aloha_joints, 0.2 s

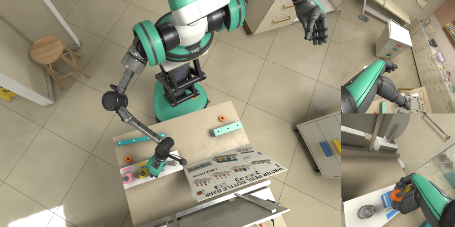R joints 42 56 -36 99 28 -94 81, 530 -411 118, 1 1 -100, 52 -86 0, 29, tips 14 24 125, 24 68 125, 6 69 125, -10 43 56, -22 42 51. L joints 52 117 2 133 -84 75 -26, 385 316 544, 86 -39 -34, -22 -87 44, 96, tips 15 12 123, 21 -106 124, 4 -106 125, -13 -107 122, -28 -104 102. Torso joints 295. Base. Camera 544 -348 1110, -24 12 -96, 45 89 0
[0.909, 2.044, 0.042, 2.324, -1.463, 1.317, -0.459, 1.00, 0.015, 0.012, 0.123, 0.021, -0.106, 0.124, 0.004, -0.106, 0.125, -0.013, -0.107, 0.122, -0.028, -0.104, 0.102, 0.729, 0.986, -0.629, 1.721, 0.490, -1.646, 1.421, 0.31, 0.014, 0.024, 0.125, 0.024, 0.068, 0.125, 0.006, 0.069, 0.125, -0.010, 0.043, 0.056, -0.022, 0.042, 0.051, 0.295, 0.000, 0.000, 0.000]

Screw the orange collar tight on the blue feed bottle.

[0.908, 2.045, 0.045, 2.325, -1.462, 1.317, -0.459, 1.00, 0.015, 0.012, 0.123, 0.021, -0.106, 0.124, 0.004, -0.106, 0.125, -0.013, -0.107, 0.122, -0.028, -0.104, 0.102, 0.661, 1.097, -0.601, 1.776, 0.609, -1.421, 1.174, 0.33, 0.015, 0.024, 0.124, 0.024, 0.069, 0.125, 0.007, 0.070, 0.125, -0.010, 0.043, 0.056, -0.021, 0.041, 0.051, 0.295, 0.000, 0.000, 0.000]
